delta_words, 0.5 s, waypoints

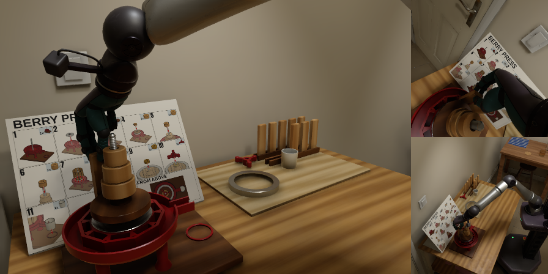R -208 182 515, -1 100 -1, -76 0 65, 7, tips 15 35 124, 24 57 125, 6 56 125, -11 43 55, -22 42 51. Base. Camera 402, -1 29 96, 100 3 0

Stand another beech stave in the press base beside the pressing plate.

R right 4 up 18 away 3 open 9t500494500i500507500m500507500r500500500l500500500 B500500500
